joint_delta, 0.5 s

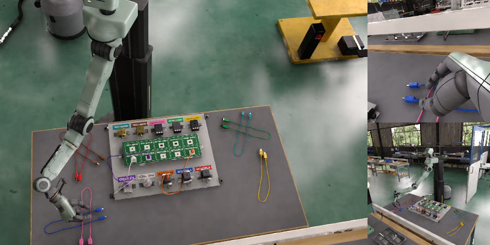R joints 7 38 48 55 -82 -32, 698 135 842, -38 58 -72, 84 55 0, 12, tips 19 34 149, 20 79 150, 7 52 89, -14 48 80. Torso joints 644. Base. Camera 1080 625 2754, -48 -10 -87, -34 94 8

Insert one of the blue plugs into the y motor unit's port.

R476471525499495490499t500499500i500500499m500500500r500500500 B500500500
